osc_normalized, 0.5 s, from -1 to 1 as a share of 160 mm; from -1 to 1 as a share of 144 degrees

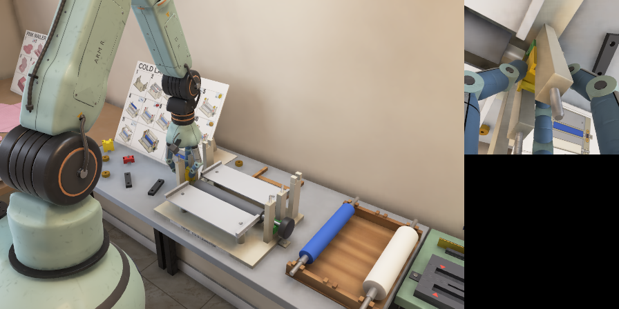R 362 103 86, -1 3 -100, 0 100 3, 20, tips 0 -23 147, 12 9 148, -12 9 148. Base. Camera -254 -571 644, 67 55 -49, 63 -77 0

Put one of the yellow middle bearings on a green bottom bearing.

[-0.001, 0.000, -0.003, 0.000, 0.000, 0.000, 0.59, 0.000, -0.118, 0.022, 0.058, 0.070, 0.024, -0.054, 0.074, 0.023, 0.000, 0.000, 0.000]
